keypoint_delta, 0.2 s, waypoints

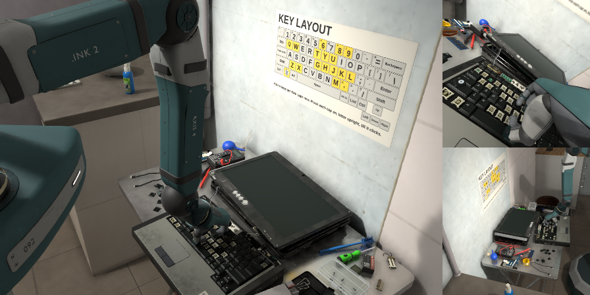R -29 670 670, -15 99 9, 82 7 57, 15, tips 17 26 106, 17 67 107, 6 44 74. Base. Camera 695, 0 51 86, 100 0 0

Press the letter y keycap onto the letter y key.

R500495501496500496504501501t500499501i500500501m500500500 B500500500
